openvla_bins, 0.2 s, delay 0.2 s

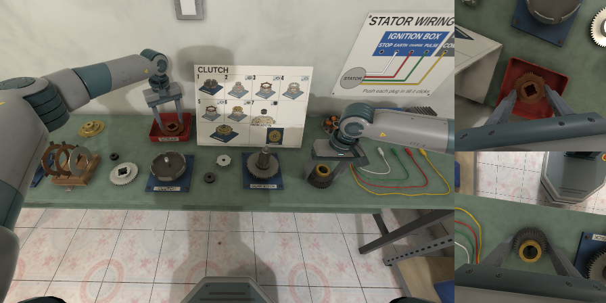R 326 87 692, 0 64 77, -100 -2 1, 89. L -237 -120 827, 0 64 77, -88 37 -31, 74. Base. Head 0 50. Camera 1362, 0 -64 -77

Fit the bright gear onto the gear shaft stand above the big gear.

128 128 128 128 128 128 156 114 136 99 129 134 136 147 128 128 128 128 128
